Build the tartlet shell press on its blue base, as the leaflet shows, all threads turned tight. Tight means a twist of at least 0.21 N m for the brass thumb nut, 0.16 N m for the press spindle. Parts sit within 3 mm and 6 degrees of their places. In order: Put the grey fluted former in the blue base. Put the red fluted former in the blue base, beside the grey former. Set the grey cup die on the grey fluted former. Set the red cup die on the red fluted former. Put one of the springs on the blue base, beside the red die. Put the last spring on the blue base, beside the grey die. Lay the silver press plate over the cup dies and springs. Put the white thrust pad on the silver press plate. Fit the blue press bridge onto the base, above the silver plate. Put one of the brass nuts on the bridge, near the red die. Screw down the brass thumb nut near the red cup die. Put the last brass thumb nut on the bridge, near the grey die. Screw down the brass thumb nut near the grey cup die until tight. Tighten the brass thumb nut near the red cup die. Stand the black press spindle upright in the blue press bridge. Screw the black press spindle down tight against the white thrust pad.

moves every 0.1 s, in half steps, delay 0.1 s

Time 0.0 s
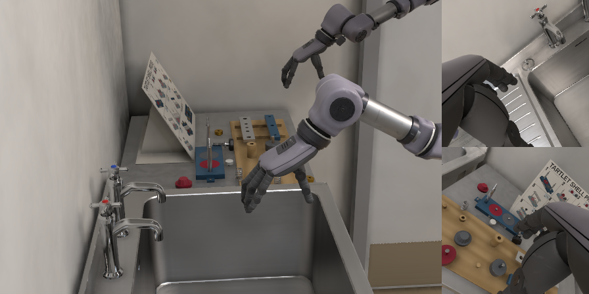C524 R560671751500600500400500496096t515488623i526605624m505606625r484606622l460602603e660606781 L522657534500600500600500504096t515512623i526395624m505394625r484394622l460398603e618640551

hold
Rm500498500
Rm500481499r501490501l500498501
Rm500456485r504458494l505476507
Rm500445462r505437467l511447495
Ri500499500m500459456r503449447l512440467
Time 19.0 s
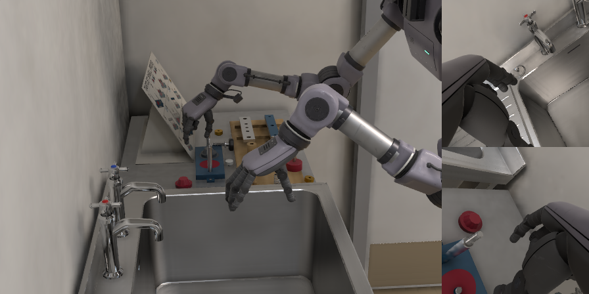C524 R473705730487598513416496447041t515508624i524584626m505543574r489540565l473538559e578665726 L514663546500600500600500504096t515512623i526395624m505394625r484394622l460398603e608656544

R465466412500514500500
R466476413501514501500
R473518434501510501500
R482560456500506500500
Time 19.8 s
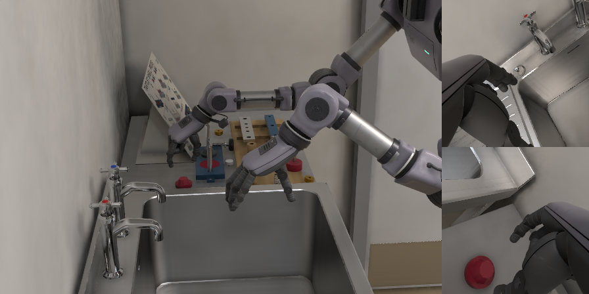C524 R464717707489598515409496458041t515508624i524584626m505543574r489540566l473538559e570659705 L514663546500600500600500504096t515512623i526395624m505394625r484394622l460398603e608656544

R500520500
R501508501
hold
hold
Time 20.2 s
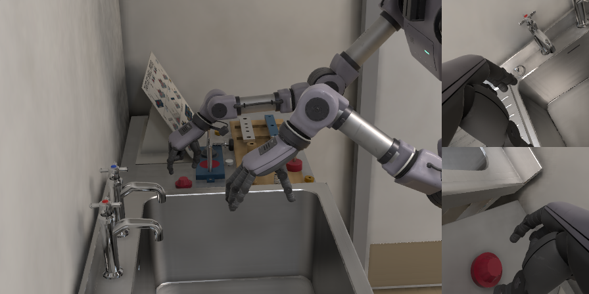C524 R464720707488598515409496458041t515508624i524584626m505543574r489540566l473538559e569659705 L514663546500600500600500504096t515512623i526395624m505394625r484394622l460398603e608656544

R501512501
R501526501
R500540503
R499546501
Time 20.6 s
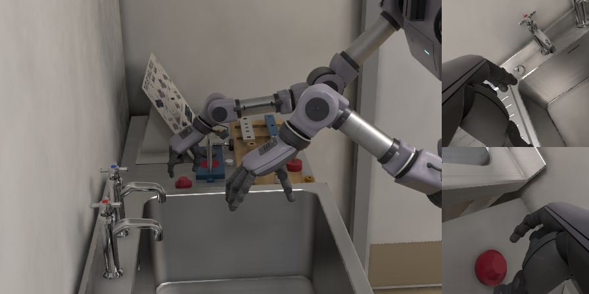C524 R464725707489598515409496458041t515508624i524584626m505543574r489540566l473538559e568657705 L514663546500600500600500504096t515512623i526395624m505394625r484394622l460398603e608656544

R499540501
R500528500
R500514500
hold
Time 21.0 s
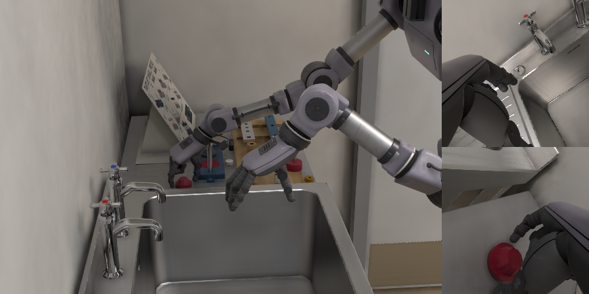C524 R464732708488598515409496458041t515508624i524584626m505543574r489540566l473538559e564654705 L514663546500600500600500504096t515512623i526395624m505394625r484394622l460398603e608656544

hold
Ri500498500
Rt500504500i500495500
hold
Ri500495500
Rt500503500i500495500
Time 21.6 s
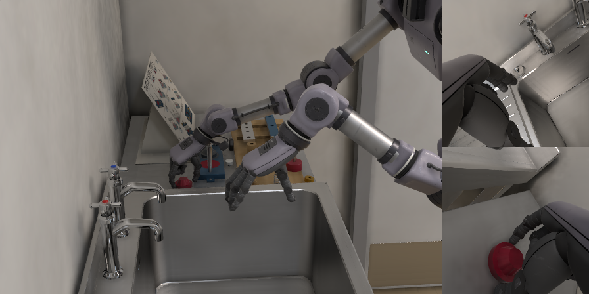C524 R464732708489598515409496458037t515510624i523579626m505543574r489540566l473538559e564654705 L514663546500600500600500504096t515512623i526395624m505394625r484394622l460398603e608656544

Rt500503500i499495500
Rt500504500i499495500
Rt500504500i499495500
Rt500501500i500498500
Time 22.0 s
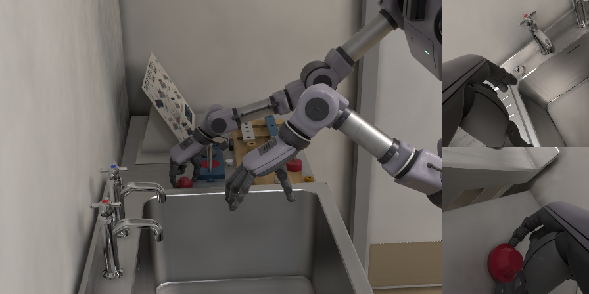C524 R464732708489598515409496458033t515511624i523575626m505543574r489540566l473538559e564654705 L514663546500600500600500504096t515512623i526395624m505394625r484394622l460398603e608656544

Rt501507500i500493499m500500499r500500499
Rt501513499i499488497m500500497r500500497l500500497
Rt502517498i499485496
Rm500500497r500500497
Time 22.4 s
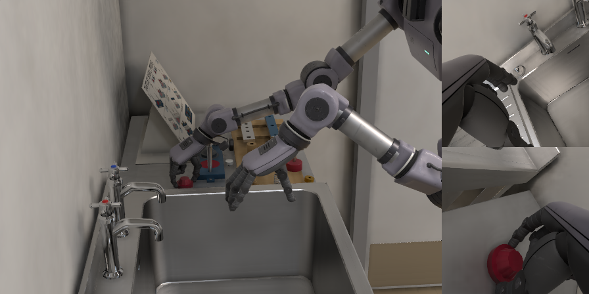C524 R464732708489598515409496458032t514512624i523573625m505543572r489540564l473538557e564654705 L514663546500600500600500504096t515512623i526395624m505394625r484394622l460398603e608656544

Rt502518498i499485497m500500497r500500497l500500498
Rm500500497l500500498
Rm500500497r500500497l500500498
Rt503517498i499484496m500500497l500501498
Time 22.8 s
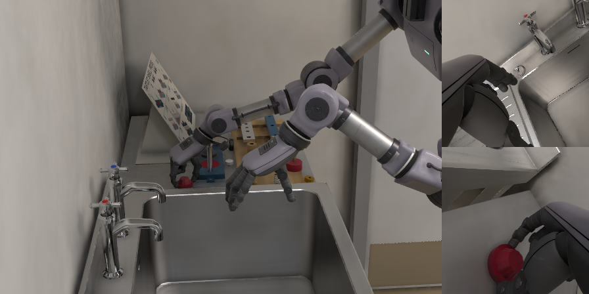C524 R464732708489598515409496458031t513512624i523573626m505543568r489540560l473538554e564654705 L514663546500600500600500504096t515512623i526395624m505394625r484394622l460398603e608656544

R500498500m500500497r500501497l500501498
R500484500
R500464500m500501497r500501498l500501498
R500440500
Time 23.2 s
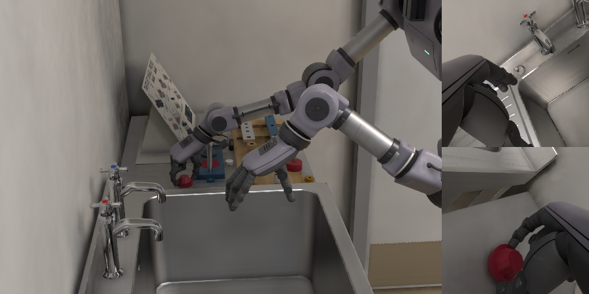C524 R464728708488598515409496458031t514512624i523573625m505544564r488541557l472539552e567657705 L514663546500600500600500504096t515512623i526395624m505394625r484394622l460398603e608656544

R499420501
R499406501m500501499r500501499l500501499
R503400506
R519412526
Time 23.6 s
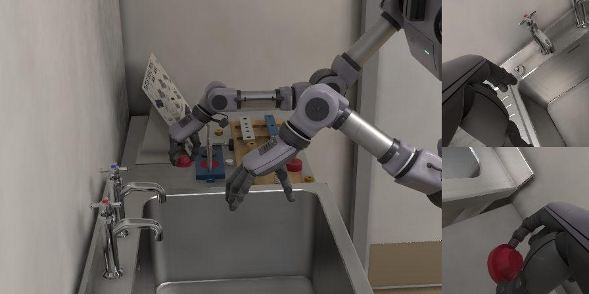C524 R464711708488598515409496458032t514512624i523573625m505545563r488542556l472540551e570660705 L514663546500600500600500504096t515512623i526395624m505394625r484394622l460398603e608656544

R536426552
R548450570
R555466580
R558480586
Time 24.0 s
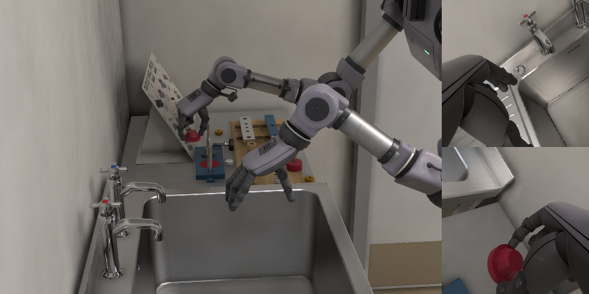C524 R474696722488598515409495458032t514512624i523573625m505545562r488543556l472541551e578666715 L514662546500600500600500504096t515512623i526395624m505394625r484394622l460398603e608656544

R555494583
R537528556
R521560530
R508572511
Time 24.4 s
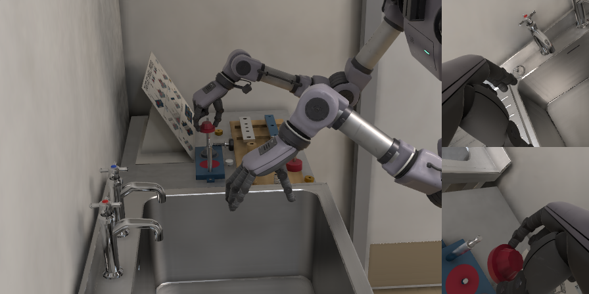C524 R482699734488598515409496458032t514512624i523573625m505545562r488543556l472541551e586670726 L514663546500600500600500504096t515512623i526395624m505394625r484394622l460398603e608656544

R501572504
R499568499
R501566499
R500554500
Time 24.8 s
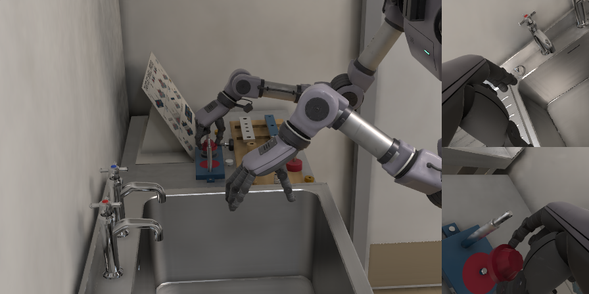C524 R483717735489598515409496458032t514512624i523573625m505545562r488543556l472541551e588671725 L514663546500600500600500504096t515512623i526395624m505394625r484394622l460398603e608656544

R500540500t504518498
R500518500
R500504500
hold
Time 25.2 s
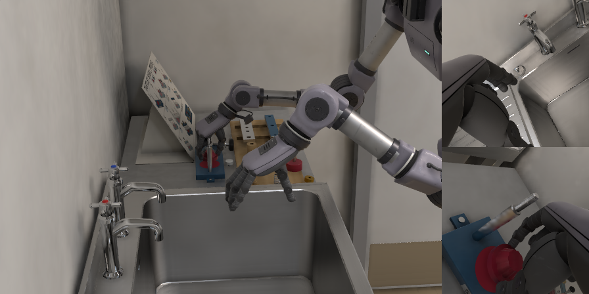C524 R483722735488598515409496458032t515512624i523573625m505545562r488543556l472541551e588672725 L514663546500600500600500504096t515512623i526395624m505394625r484394622l460398603e608656544

hold
R500506500
R499514501
R500516500
R499514499
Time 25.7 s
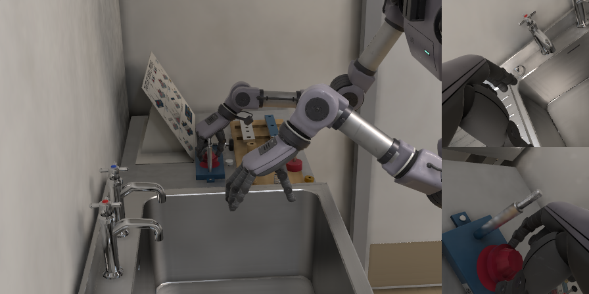C524 R483724735489598515409496458032t515512624i523573625m505545562r488543556l472541551e588671724 L514663546500600500600500504096t515512623i526395624m505394625r484394622l460398603e608656544

R500514500
R500512500
hold
hold
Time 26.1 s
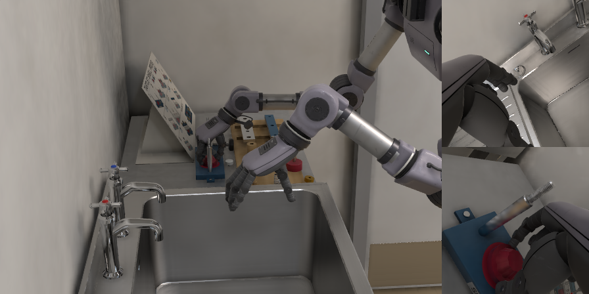C524 R483727735489598515409496458032t515512624i523573625m505545562r488543556l472541551e588671724 L514663546500600500600500504096t515512623i526395624m505394625r484394622l460398603e608656544

hold
R499502501t501509499i499492498
Rt499500500i500499500
Rt500499500i500501500
R500500500
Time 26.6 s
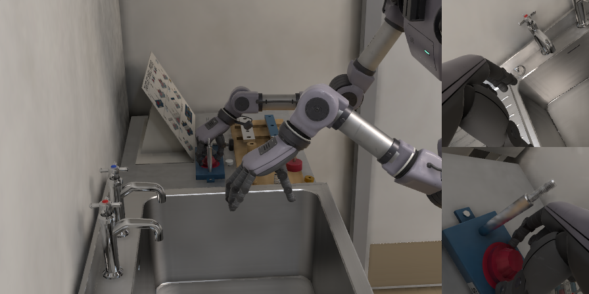C524 R483727735489598515409496458033t514511624i523574626m505545562r488543556l472541551e588671724 L514662546500600500600500504096t515512623i526395624m505394625r484394622l460398603e608656544

R500498500t501499500i500501500
R500494500
R500484500t500495500i500505500m500500501
R504472501t500494500i501509500m500499505r500498505l500499504
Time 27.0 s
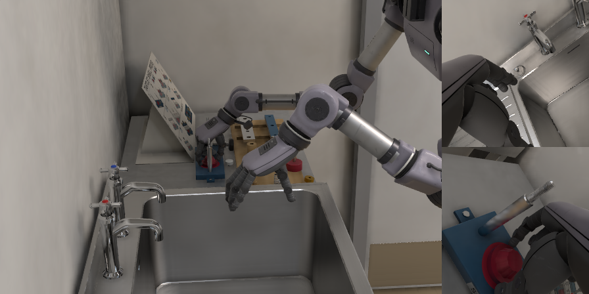C524 R483727735489598515409496458035t515510624i523575626m505545562r488543556l472541551e588671724 L514663546500600500600500504096t515512623i526395624m505394625r484394622l460398603e608656544

R517460509499504499500t500497500m500499506r500497506
R534452520496508499500m500500506r500498507l500499504
R556460535494512497500t500502500m500500506r500500505l500499504
R574474545493516496500t500502500m500499505r500500504l500499504
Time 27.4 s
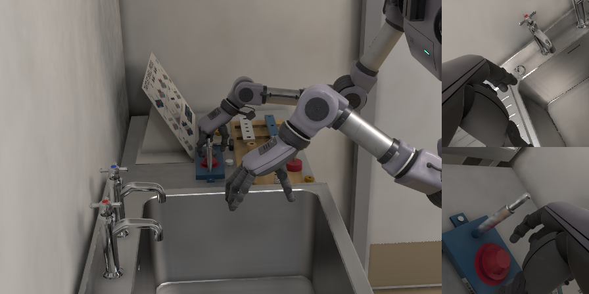C524 R486718737489598514408496461043t515506624i524584626m505544568r489540562l472539554e592673727 L514662546500600500600500504096t515512623i526395624m505394625r484394622l460398603e608656544

R580482548492518497500t500502500m500499504l500499504
R580484548492518497500l500499502
R581484549492520497500
R581482549492520497500
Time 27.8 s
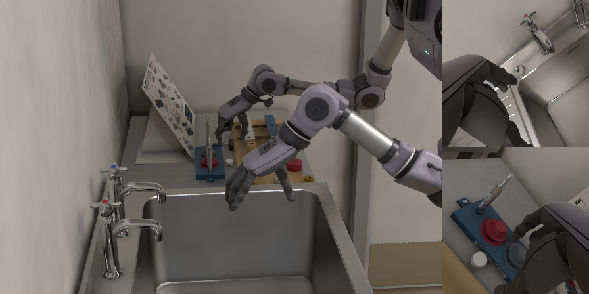C524 R506713749493599509403496475041t515508624i524584626m505543574r489540566l473538559e614675745 L514662546500600500600500504096t515512623i526395624m505394625r484394622l460398603e608656544

R581482549493518496500
R581482549493518496500
R581482549492520497500
R580488548492518497500
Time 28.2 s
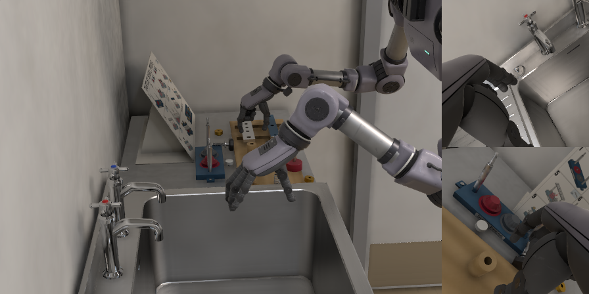C524 R524709759497600505401497490041t515508624i524584626m505543574r489540566l473538559e633663766 L514662546500600500600500504096t515512623i526395624m505394625r484394622l460398603e608656544

R564508538492514497500
R543530525494510497500
R521538510
R507534504500502500500
